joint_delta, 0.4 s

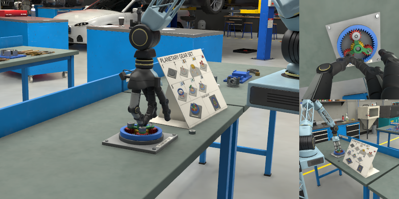R joints -67 35 -32 120 34 34 106, 480 364 952, 0 0 -100, -9 -100 0, 0, tips 0 -9 175, 30 94 176, 0 10 178, -30 95 176. Torso joints 566. Camera -345 1546 1351, 55 -81 -22, -82 -57 3

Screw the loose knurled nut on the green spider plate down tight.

R595474617499377471145500t500502499i500506498m500496498r500506498
